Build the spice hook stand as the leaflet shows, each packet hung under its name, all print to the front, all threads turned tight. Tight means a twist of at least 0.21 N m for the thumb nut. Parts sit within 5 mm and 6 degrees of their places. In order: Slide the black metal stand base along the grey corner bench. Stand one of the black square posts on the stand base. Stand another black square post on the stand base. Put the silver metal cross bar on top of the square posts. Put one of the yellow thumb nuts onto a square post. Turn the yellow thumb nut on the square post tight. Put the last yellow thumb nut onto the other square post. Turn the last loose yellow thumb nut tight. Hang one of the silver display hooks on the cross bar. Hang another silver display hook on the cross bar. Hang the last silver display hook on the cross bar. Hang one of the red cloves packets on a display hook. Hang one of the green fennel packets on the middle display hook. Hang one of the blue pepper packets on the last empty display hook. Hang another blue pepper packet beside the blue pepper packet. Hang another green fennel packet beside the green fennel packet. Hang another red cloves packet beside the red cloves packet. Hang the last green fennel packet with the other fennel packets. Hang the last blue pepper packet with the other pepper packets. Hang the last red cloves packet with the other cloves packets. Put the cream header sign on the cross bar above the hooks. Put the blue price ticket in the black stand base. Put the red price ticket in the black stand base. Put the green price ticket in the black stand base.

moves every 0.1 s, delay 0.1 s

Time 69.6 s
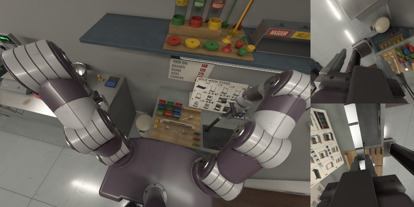C558 R622669332504600500482501402020e591558296 L418650332500600500581500559094e445539296

R500505499500501501500
R500505498
R499505498
R499505498
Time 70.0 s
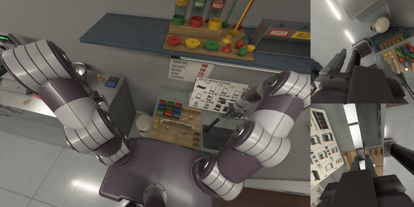C558 R622671332504600500481501402020e592560297 L418650332500600500581500559094e445539296

R499505498
R499505499
R499505499
R499505499500500501500
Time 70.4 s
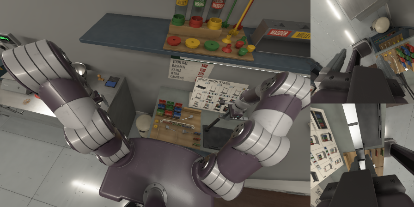C558 R622674332504600500481501402020e593562298 L418650332500600500581500559094e445539296

R499505499
R500505499
R500505499
R500499499500500500500
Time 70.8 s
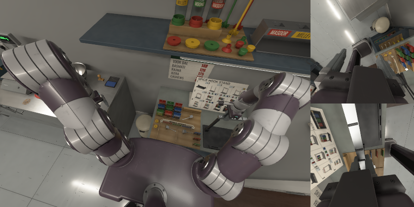C558 R622676332504600499481500402020e593563299 L418650332500600500581500559094e446539296

R500499498500500501500
hold
hold
hold
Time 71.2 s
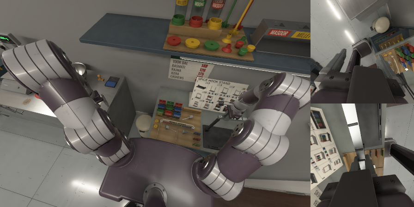C558 R621676331504600499481500402020e593563299 L418650332500600500581500559094e445539295

hold
hold
R500496499
R500493499
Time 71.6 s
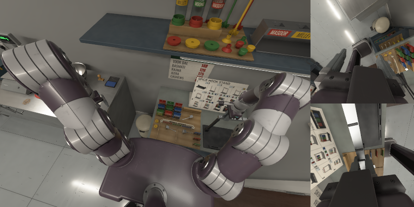C558 R621676331504600500481500402020e593563299 L418650332500600500581500559094e445539296

R500493499
R500496499
hold
hold
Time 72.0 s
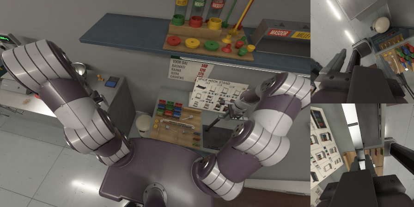C558 R621674332503600500481500402020e593562298 L418650332500600500581500559094e445539296

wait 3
R500497498500500501500
R500495498501500504500
R500493499502501506500
R500494500501501506500
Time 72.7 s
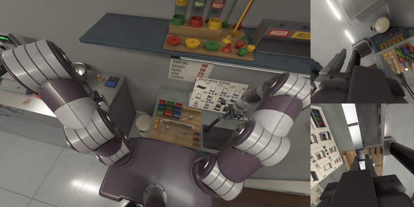C558 R621673331499600500481500402020e594562297 L418650332500600500581500559094e445539295

R500498499501500503500
R500502499
R499504499
R500504499
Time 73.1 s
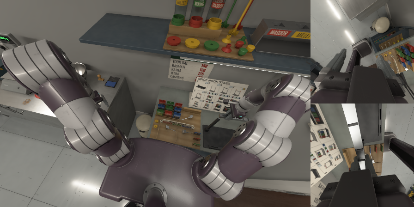C558 R621673331493600502481501402020e596562297 L418650332500600500581500559094e445539296

R500504499
R500504499
R500504499
R500504499
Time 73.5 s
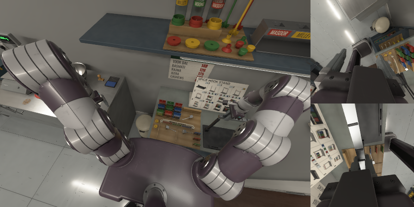C558 R621675332493600502481501402020e596564298 L418650332500600500581500559094e445539295

R500504499
R499504499
R499504498
R500504498
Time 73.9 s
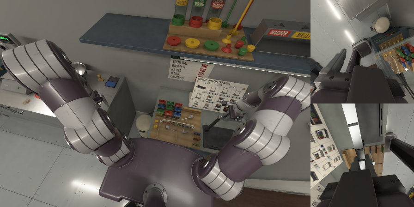C558 R621678332493600502481501402020e597566298 L418650332500600500581500559094e445539295

R500505499
R500505499
R500504499
R500504499
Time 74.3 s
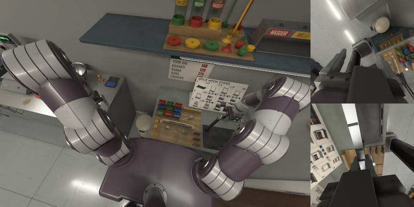C558 R621680332493600502481501402020e598567299 L418650332500600500581500559094e445539295

hold
R500499499
R500499499
hold
